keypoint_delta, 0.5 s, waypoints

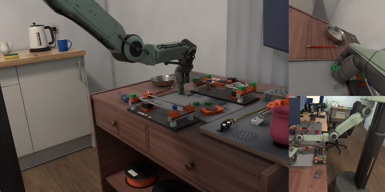R 166 389 1325, 0 100 0, 2 0 100, 12, tips 19 33 149, 21 76 150, 8 53 81, -13 49 72. Base. Camera 412, -2 30 96, 100 6 0

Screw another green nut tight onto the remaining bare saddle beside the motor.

R475471476501501512500501488t501513497i502487497m500501495r500502496 B500500500
